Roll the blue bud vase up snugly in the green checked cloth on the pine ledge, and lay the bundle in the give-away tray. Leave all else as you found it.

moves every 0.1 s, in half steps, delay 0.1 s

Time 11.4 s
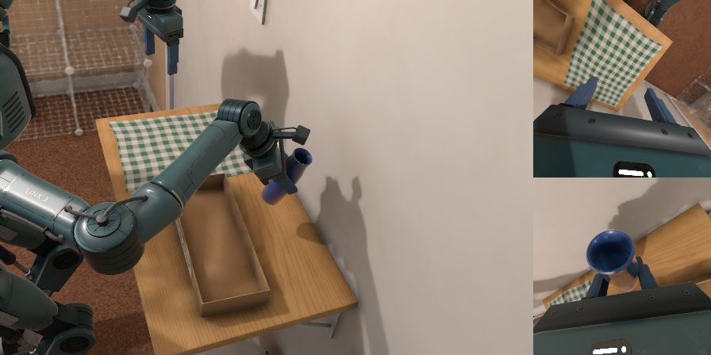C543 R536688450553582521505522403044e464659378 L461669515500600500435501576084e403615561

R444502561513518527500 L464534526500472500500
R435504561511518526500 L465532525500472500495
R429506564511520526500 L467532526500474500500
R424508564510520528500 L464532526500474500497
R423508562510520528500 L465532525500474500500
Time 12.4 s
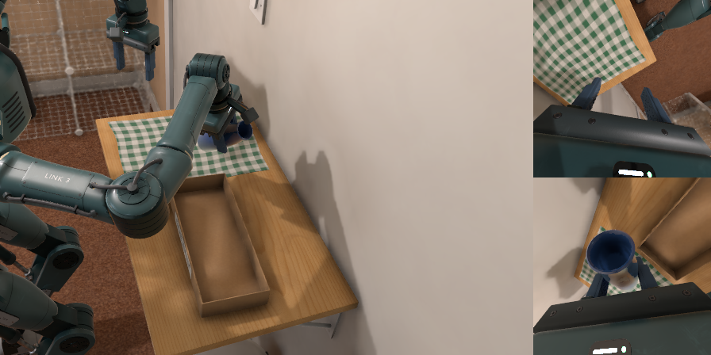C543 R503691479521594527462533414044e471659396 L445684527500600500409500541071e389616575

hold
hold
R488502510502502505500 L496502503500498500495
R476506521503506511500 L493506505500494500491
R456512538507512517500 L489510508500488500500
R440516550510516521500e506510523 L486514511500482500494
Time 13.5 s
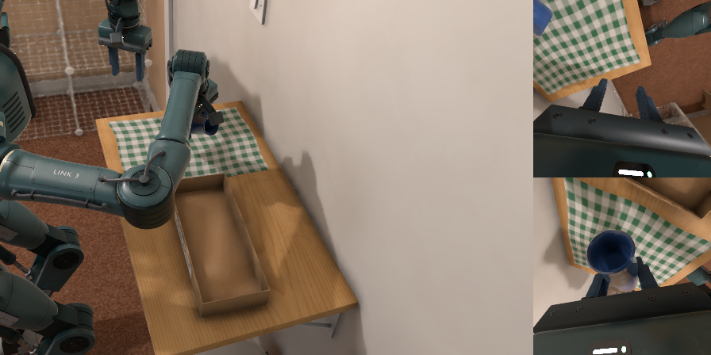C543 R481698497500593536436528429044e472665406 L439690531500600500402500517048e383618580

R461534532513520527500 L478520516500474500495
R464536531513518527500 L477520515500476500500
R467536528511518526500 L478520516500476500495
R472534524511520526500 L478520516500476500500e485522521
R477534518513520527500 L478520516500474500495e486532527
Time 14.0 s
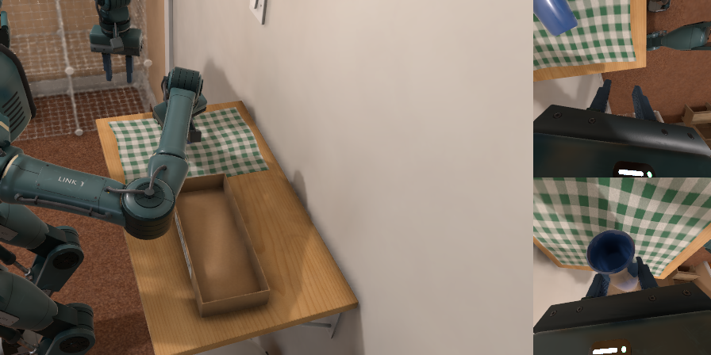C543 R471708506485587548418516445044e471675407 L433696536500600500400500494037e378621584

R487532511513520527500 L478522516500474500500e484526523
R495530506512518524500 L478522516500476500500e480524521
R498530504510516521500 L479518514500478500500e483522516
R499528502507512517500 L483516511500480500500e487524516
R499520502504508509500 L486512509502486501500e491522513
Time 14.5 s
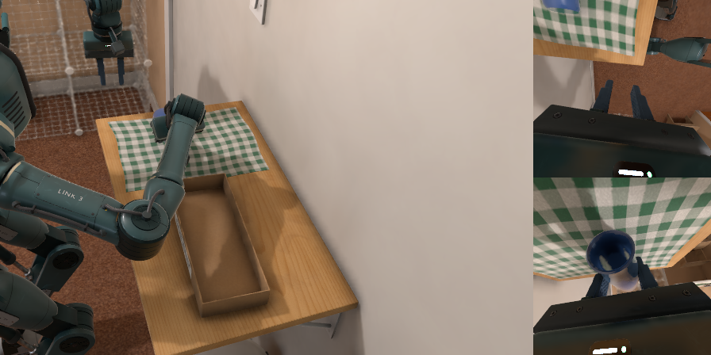C543 R469716508476578559409503459044e469683403 L428701539501600500404500473032e374626589

R500512500503504504500 L492508507502490501500e495518511
R498506499
hold
R500500500
hold
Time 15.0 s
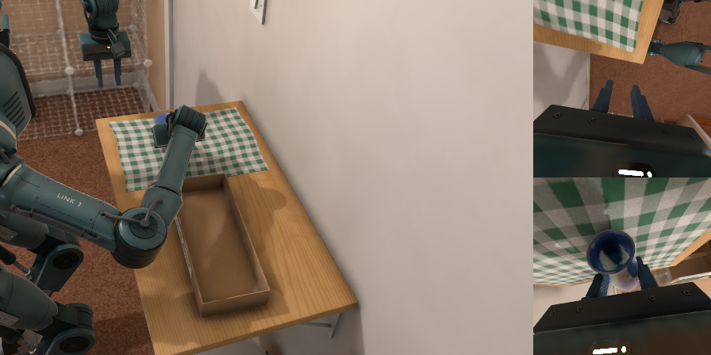C543 R469719508475575561407499463044e468686402 L426703541500600500406500466032e373630591

hold
R500502500
R500506500
R500510500
R500510500500500500524
R500506500
R500500500
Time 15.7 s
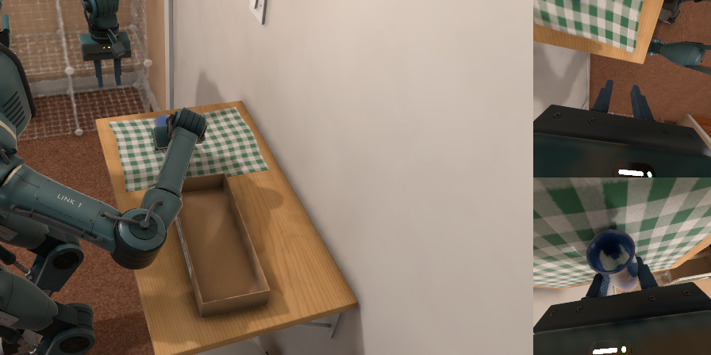C543 R469721509475575561407500463050e468687402 L426703541500600500406500466032e373630591

hold
hold
hold
hold
hold
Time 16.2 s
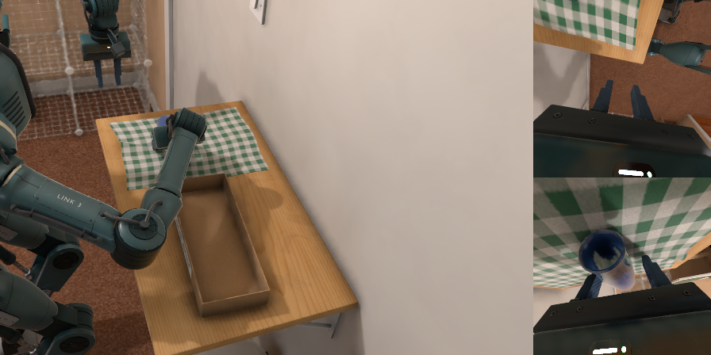C543 R469721509475575561407499463068e468687402 L426703541500600500406500466032e373630591

R501496498498500499500
R504474488491500495500 L503504495
R507448477481500493500 L506510485
R507434461471502490500 L509516473
R497438449468502488494 L512522463
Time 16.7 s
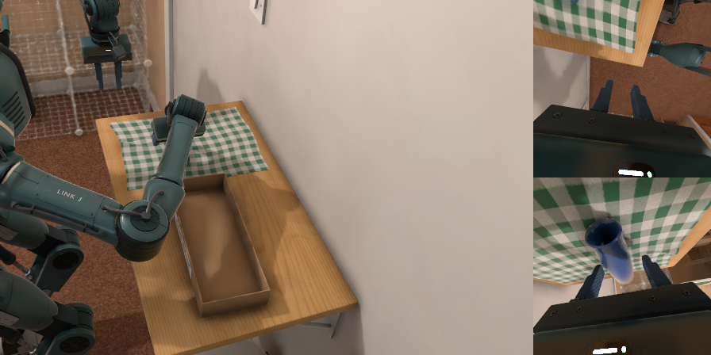C543 R470714505478581554407500463068e469682403 L426704539500600501406500466032e375630590

R476462429464500486500 L516526456
R455490412464500486488 L518530453
R447508407464502486500 L517530457
R445516411464502486481 L515530463e549500471
R442532425463500488500 L510530471e538502479
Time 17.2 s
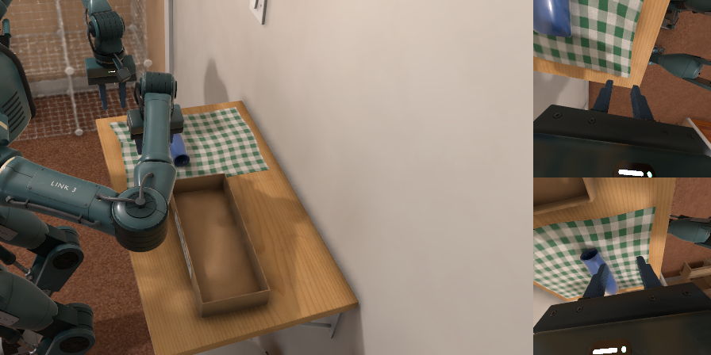C543 R459708482492597522406501465042e471668396 L431712526500600501406500466032e391629583

R445550440465500489490 L506530480e528508485
R465560464471500490500 L505530487e523510490
R484556483479500493500 L504526488e520510492
R496534494488500496500 L503518490e514508494
R498514499 L503512495e508506497
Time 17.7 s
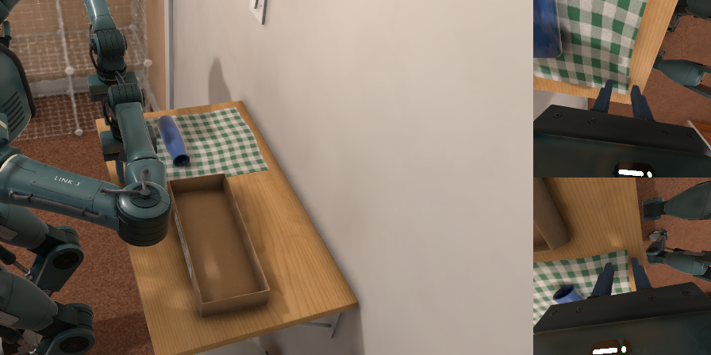C543 R451721473500600500406500465032e471669400 L433719523500600501406500466032e397631580

L501506498e503502499
hold
hold
hold
L500502500
R503502499 L500508500498500499500
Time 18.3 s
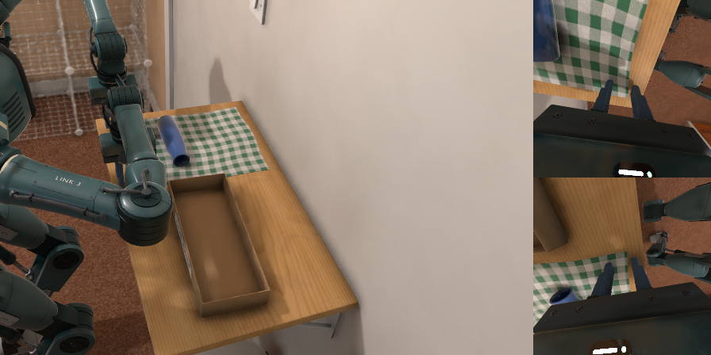C543 R451721473500600500406500465032e471670401 L433720522500600500406500466032e398632579

R504502500 L500510500
R503504499 L500508500
R500506500 L498506499
R500506500 L498506499
R500506500 L500506500
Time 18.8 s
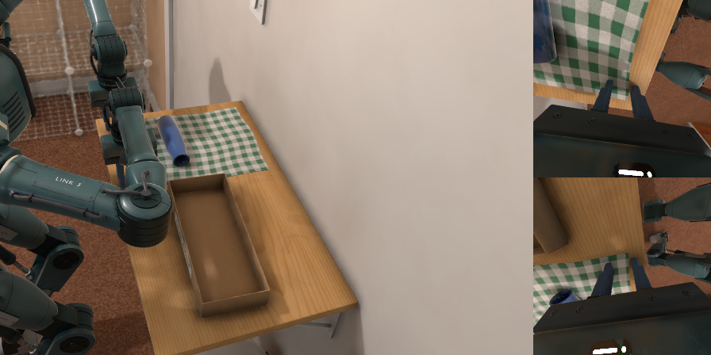C543 R451723473500600500406500465032e471670401 L433722522500600500406500466032e399633580

R500506500 L500506500
R500506500499502502468 L500506500499500502468
hold
hold
hold
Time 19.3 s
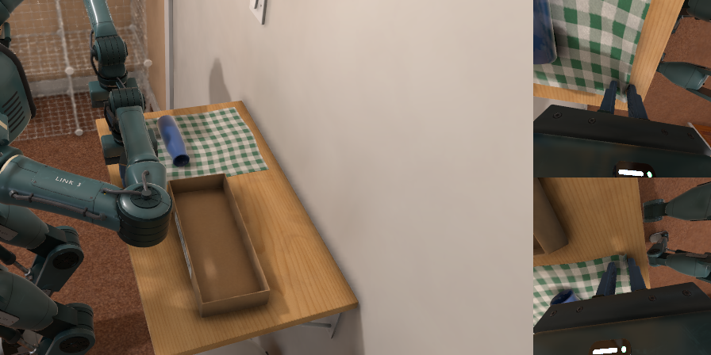C543 R452723473500600500406500466017e471670401 L433723522501600500406500466015e399633580

hold
hold
hold
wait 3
R495500497 L491500500
R488492494 L485492499
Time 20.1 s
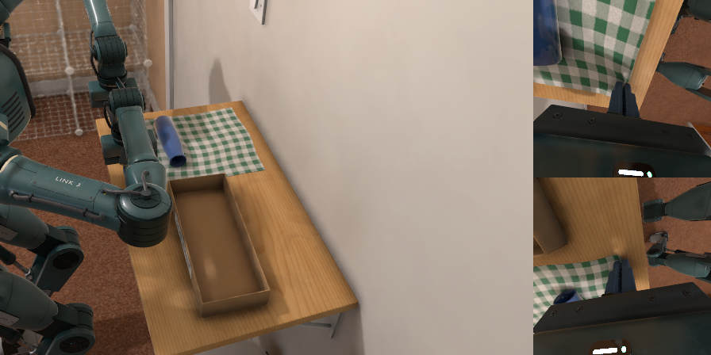C543 R451723473500600500406500466002e471670401 L433723522500600499406500465002e399633580

R484476492 L483476498
R490460493 L487460498
R513448502 L511448505
R537444512 L537444512
R559448521 L560448519
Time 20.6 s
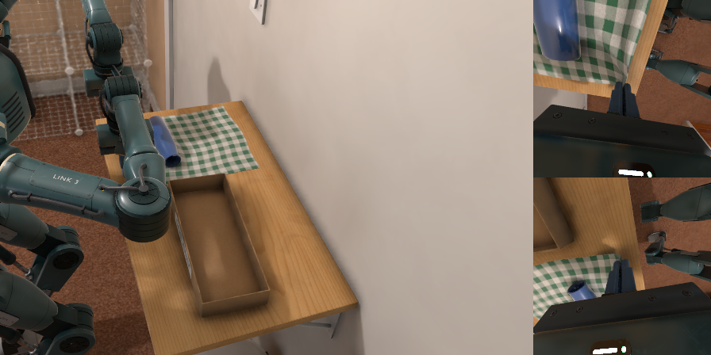C543 R451713472500600500406500466002e472667401 L432713522500600499406500466002e395630581

R574460527 L574458527e508490488
R581478530 L582476529
R582496529 L584496530
R576512528 L577514526
R567524523 L567524523
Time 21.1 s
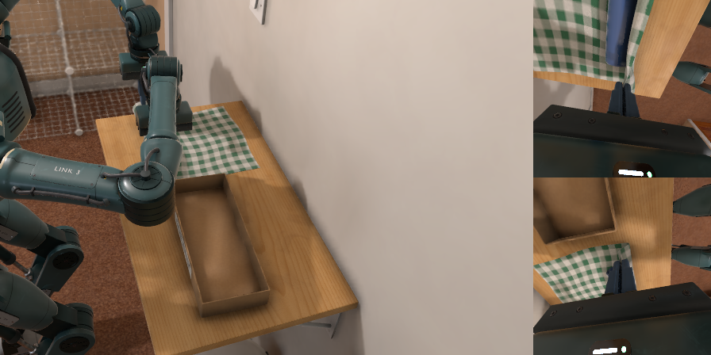C543 R473707480499600500406499466002e473662407 L454707530499600499406499466002e400631578

R549534518 L550532517
R536536514 L534534513501500498500
R522528509 L522528509
R512518504 L513518505
R504510500 L506510501
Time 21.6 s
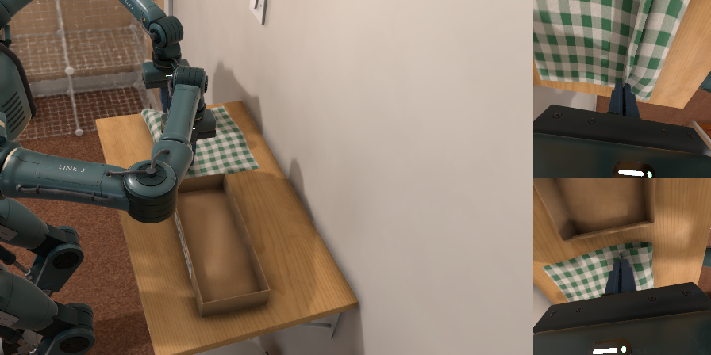C543 R482714484499600500406499466002e473665410 L463714534500600499406500466002e405636576

hold
hold
hold
hold
R500500500500500500520 L500500500500500500520
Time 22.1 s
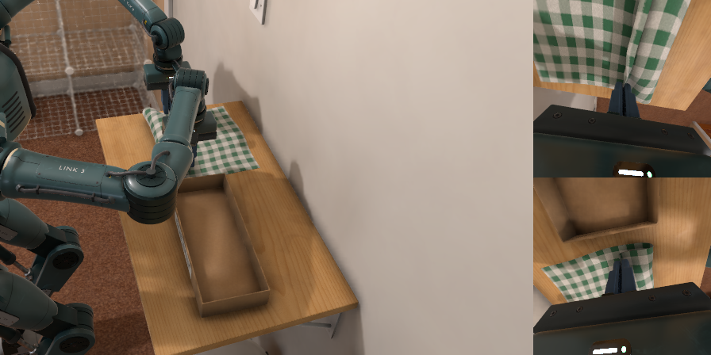C543 R482715484500600500406499466002e473666410 L463715534500600499406500466002e405636576

hold
hold
hold
hold
hold
R502492501 L500492500499498497500
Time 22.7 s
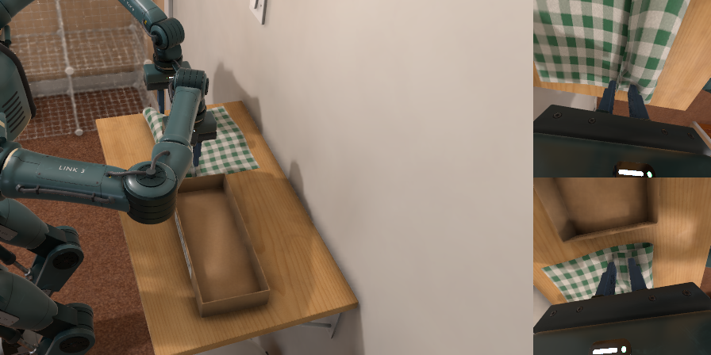C543 R482715484500600500406499466022e473666410 L463715534500600499406500466022e405636576

R502480501 L502478501498496495500
R505466498500500500512 L505464498496490491506
R511456492 L507454495494484486500e475474510
R517454480500500500520 L506458488490482479510e469472511
R524460467 L503470481490478477500e469482516
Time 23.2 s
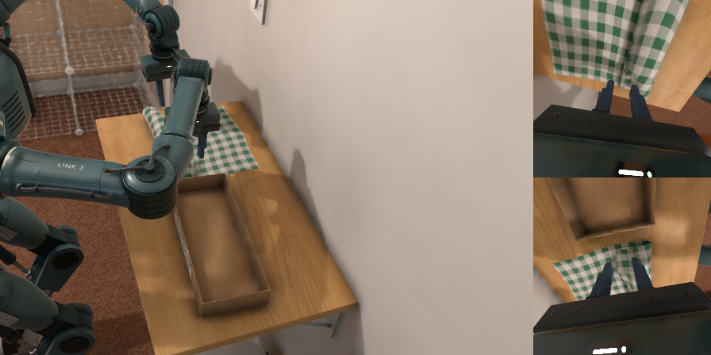C543 R485706482500600500406500466043e473662409 L465705533512599495411509456034e400631578

R529470457500498500518 L500486478490476477505e474490516
R535478450 L500492478488476476500e476490512
R535482446500500500518 L499496475488476476506
R536482444 L499494475489476474500
R535484446501500498508 L499494475489478474506
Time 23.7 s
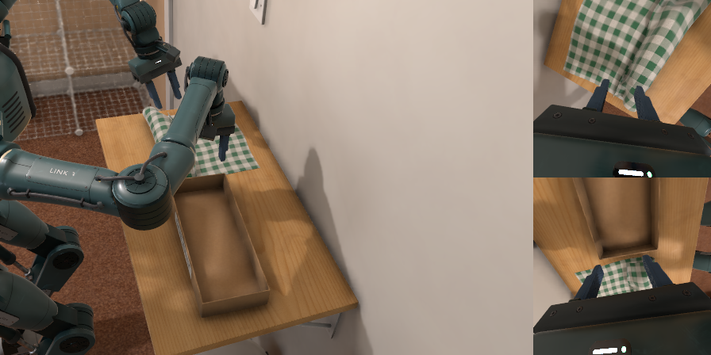C543 R493699468500600500406500465074e471659398 L465703526536593491427522435045e394628581

R532486451 L498494477490478477500
R525488461 L498496477488476476505
R518492473 L497494476488476476500
R510496485 L496494478488476476506
L498494479489476474500
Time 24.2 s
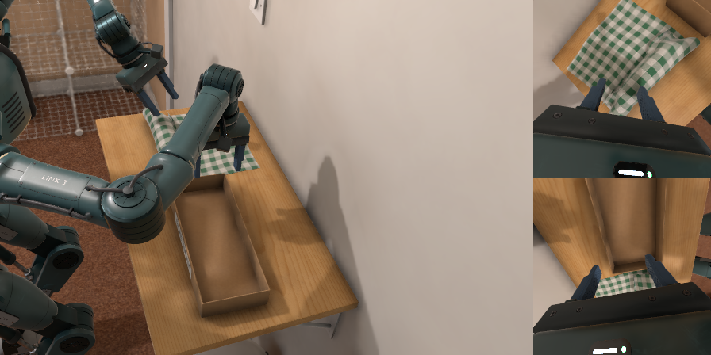C543 R499696459500600501406501465078e470658393 L464701520556582492446529421060e393627581

L498494477489476474504
R500500500 L498492477488476476500e525516490
L499494479488476476500e530516486
L498498481489476474500
L498502483489476474500
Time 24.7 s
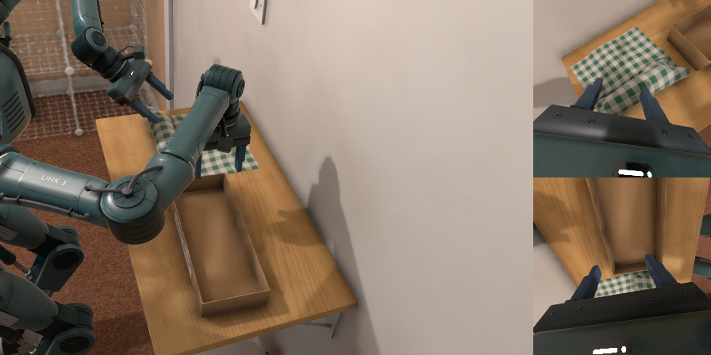C543 R499696459500600501406501465078e470658392 L464700515575566499472530409066e398632580

L498506486488476476500
L498506486488476476500
L498508486489476474500
L497508487489476474500
L497510487488476476500e549542453
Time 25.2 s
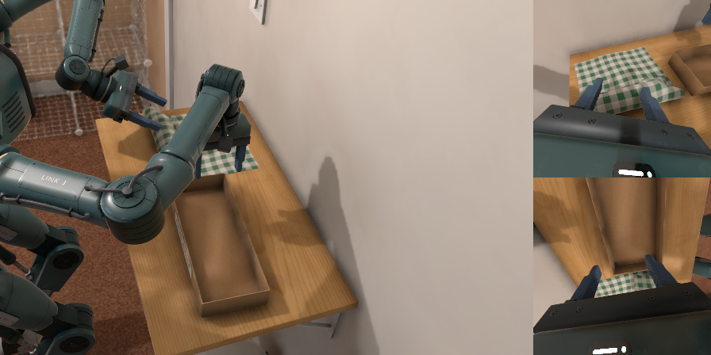C543 R500696459500600500406501465078e470658392 L463702510588545513503522402066e413645571

L497510489490476477500e547534443
L495512493490476475500e546518436
L496514498490476475500e543506425
L497516501490478477500e536506431
L497514501491482482500e525514448
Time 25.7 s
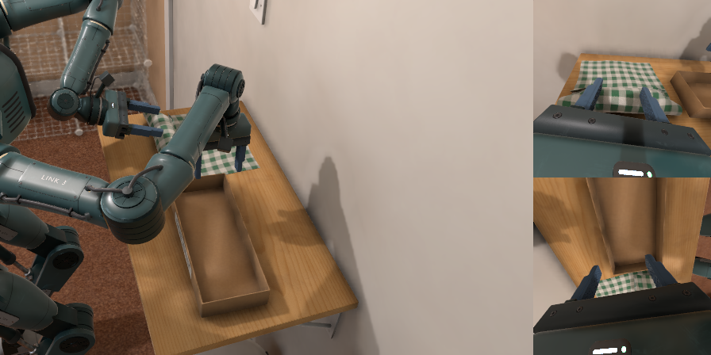C543 R500696459500600501406501465078e470658392 L462704509592528528526510404066e423650558

L497510501493486487500e516518465
L497506501496492491500e509512482
hold
L500500500
hold
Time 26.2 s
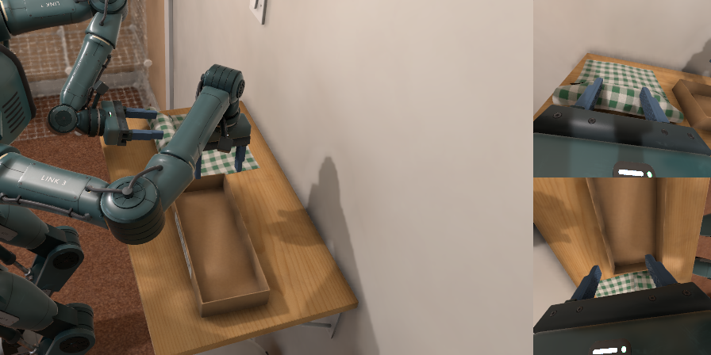C543 R499696459500600501406501465078e470658392 L462706509592521534534503406066e427653550

hold
L504500502
L507500504
L510502503502500501500e501486498
L512502504e500486496
L512502504e499490497
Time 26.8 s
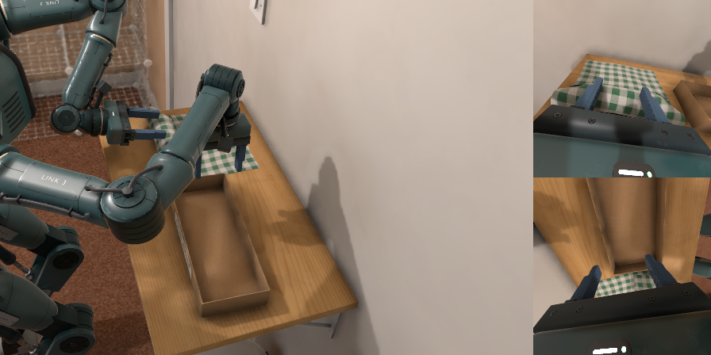C543 R500696459500600501406501465078e470658392 L463706509592521534534504406066e427651550

L511502505e499488502
L509502505499500502500e498490499
L510502503e498492499
L510504503e500492496
L508506502e501494489
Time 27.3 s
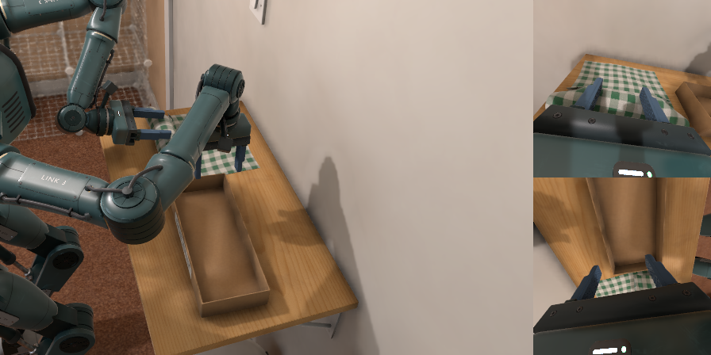C543 R500696459500600501406501465078e470658392 L466707511591521534534504406066e427649549

L505508503e502490487
L502508501e503490486
L500510500e504492484
L500510500e504492484
L500508500e503494481
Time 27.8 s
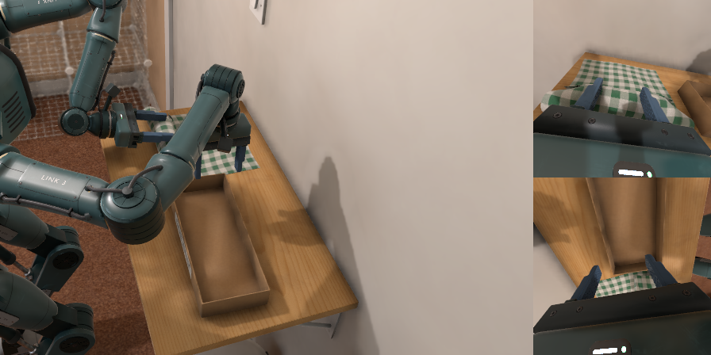C543 R499696459500600501406501465078e470658392 L467709511592521534534504406066e427646546

L500500500e499502506
hold
hold
hold
hold
hold
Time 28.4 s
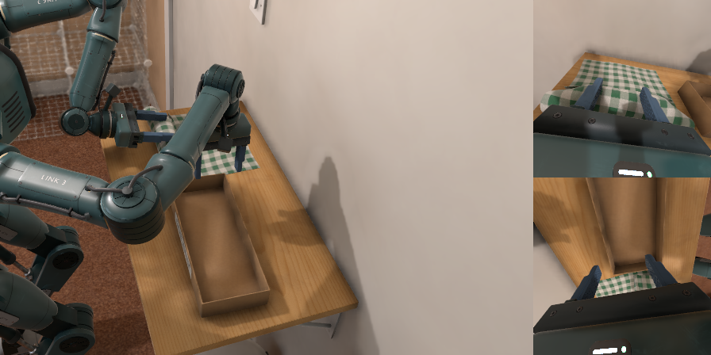C543 R499696459500600501406501465078e470658392 L467709511592521534534504406066e427646546

L498504499
L500506500e502494487
L513508505e501482480
L527510509e498484490
L542512515e496492503
L555514519
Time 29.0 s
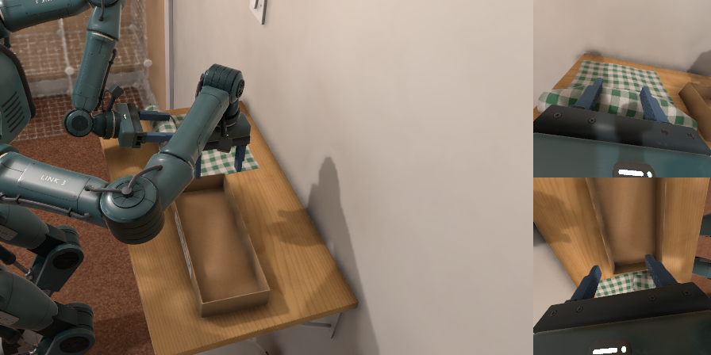C543 R499696459500600501406501465078e470658392 L470709512592520534534503406066e428643543

L561514522
L561514522
L561514522e497514519
L557514520
L547512518
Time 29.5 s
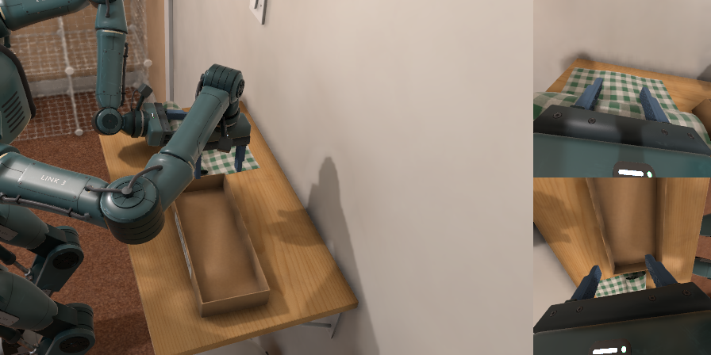C543 R499696459500600501406501465078e470658392 L486711517592521534534504406066e426644547

L536512514
L519512507500500500500
hold
hold
L499498502
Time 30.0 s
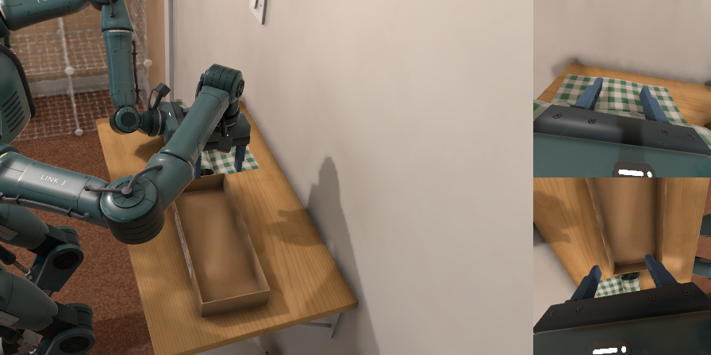C543 R499696459501600501406501465078e470658392 L493712520591521534534504406066e426645549

L494486499
L475476492
L450474483e496478494
L433484477e500484487
L430496475
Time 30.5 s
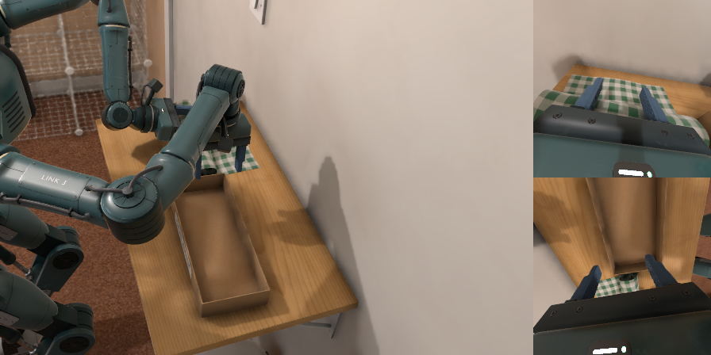C543 R499696459500600501406501465078e470658392 L486707518591521534534504406066e425640548

L443504480
L463506488
L483504494
hold
hold
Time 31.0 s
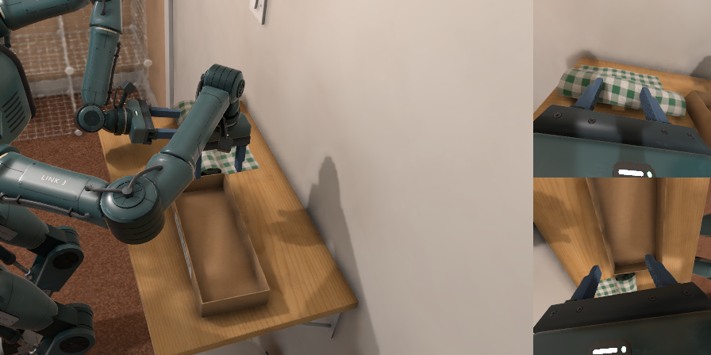C543 R500696459500600501406501465078e470658392 L475708514591521534534504406066e426642547

hold
hold
hold
L509500505
L519500507
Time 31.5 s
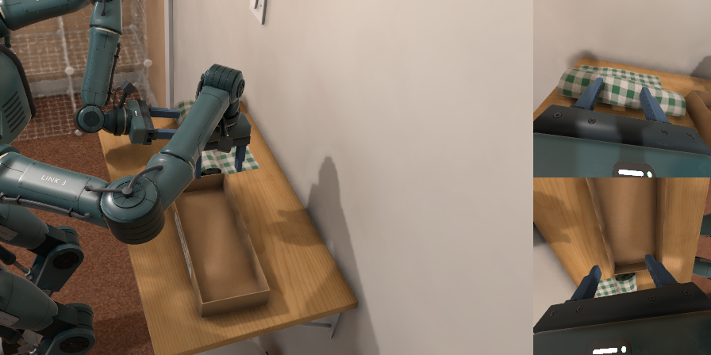C543 R500696459500600501406501465078e470658392 L475708514591521535534504406066e426642547

L530500511
L537502512
L532506512e499498502
L527510509e501502498
L529510508e501504503
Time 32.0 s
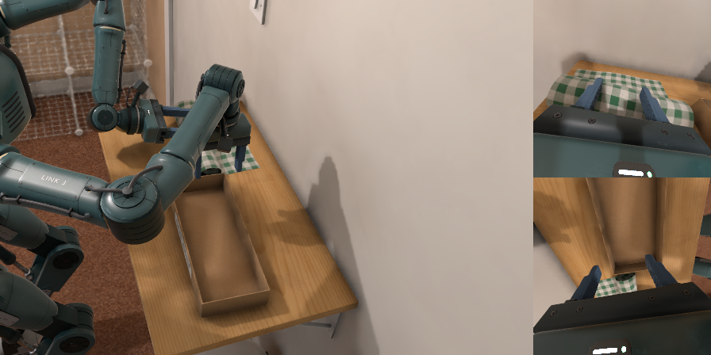C543 R500696459500600501406501465078e470658392 L482709517591521535535504406066e426642548

L538514513e501506503
L547516518
L551518519
L553518520
L553518520
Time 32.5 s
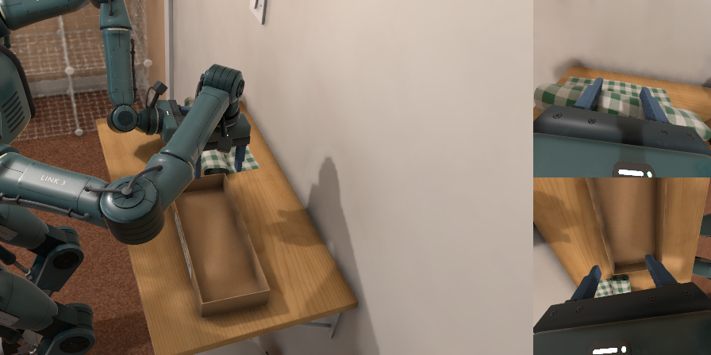C543 R499696459501600501406501465078e470658392 L494710520592519535535505406066e426643548

L552518522e503512499
L550518521e504512497
L541516517
L528514512
L512504506
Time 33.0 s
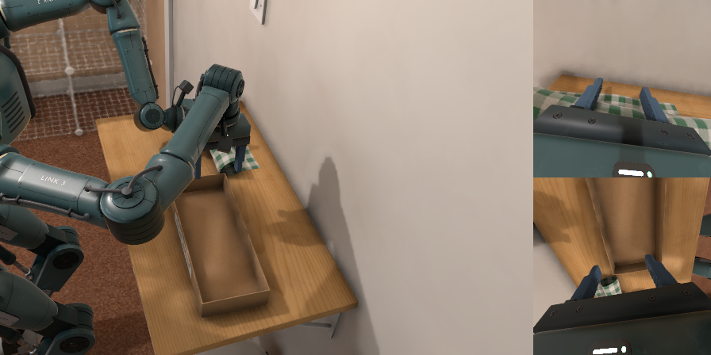C543 R499696459501600501406501465078e470658392 L507711525592520535535505406066e426646548

L497492501
L473478491
L450472483e491468504
L433480477e493472501
L430492475e496484498
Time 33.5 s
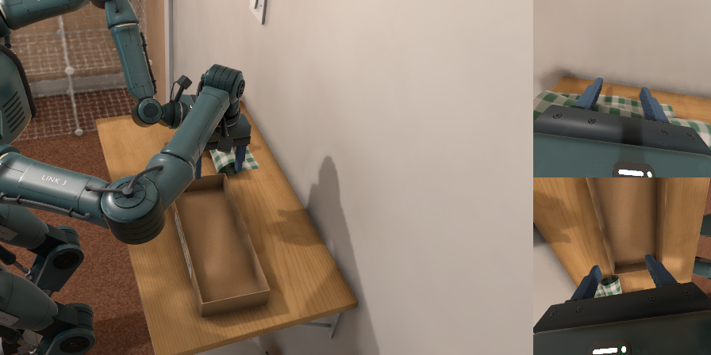C543 R499696459500600501406501465078e470658392 L502707524592521534534504406066e425641550

L445500481e499494497
L463504488e501500498
L483504494e502502496
L495502497
hold
